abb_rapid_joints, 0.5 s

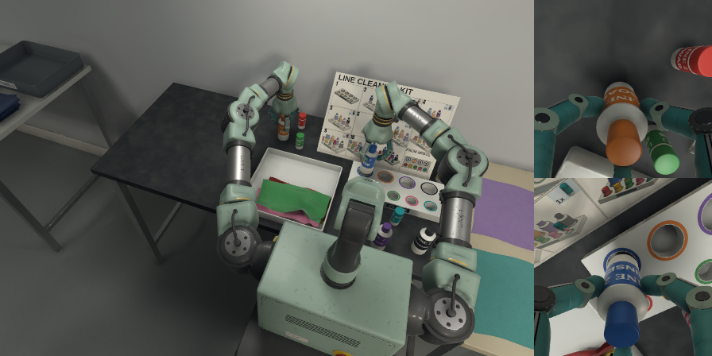R joints 103 6 -94 60 -116 115 -14, 592 -21 116, 1 -1 -100, -87 -49 0, 37, tips 0 -27 146, 23 13 146, -22 13 145. L joints 106 27 -119 46 -96 92 -43, 688 320 78, 15 2 -99, 85 -51 12, 38, tips 0 26 146, 24 -14 146, -22 -14 146. Torso joints 241. Base. Camera -291 33 946, 61 22 -76, 35 -94 0
T_ROB_R: MoveAbsJ [103.3,6.3,-94.1,60.1,-116.4,115.5,-13.9], vmax, fine, tool0;
T_ROB_R: g_MoveTo 37.4;
T_ROB_R: Set_thumb [0.0,-27.5,145.8];
T_ROB_R: Set_index [23.4,13.2,145.8];
T_ROB_R: Set_middle [-22.3,12.6,145.2];
T_ROB_L: MoveAbsJ [106.0,26.7,-118.7,46.0,-95.8,91.6,-42.7], vmax, fine, tool0;
T_ROB_L: g_MoveTo 37.6;
T_ROB_L: Set_thumb [0.0,26.1,145.8];
T_ROB_L: Set_index [24.5,-13.7,145.9];
T_ROB_L: Set_middle [-22.5,-13.6,145.8];
Set_torso [241.5];
Set_base [0.0,0.0,0.0];

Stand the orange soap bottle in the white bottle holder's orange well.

T_ROB_R: MoveAbsJ [102.7,6.4,-94.1,60.6,-116.5,115.0,-13.3], vmax, fine, tool0;
T_ROB_R: g_MoveTo 22.5;
T_ROB_R: Set_thumb [0.0,-8.5,137.8];
T_ROB_R: Set_index [3.0,-2.2,133.8];
T_ROB_R: Set_middle [-4.4,0.6,136.3];
T_ROB_L: MoveAbsJ [106.1,26.7,-118.7,46.1,-95.8,91.6,-42.7], vmax, fine, tool0;
T_ROB_L: g_MoveTo 22.7;
T_ROB_L: Set_thumb [0.0,8.3,137.9];
T_ROB_L: Set_index [2.1,1.8,133.0];
T_ROB_L: Set_middle [-0.2,-1.3,134.0];
Set_base [0.0,0.1,0.0];
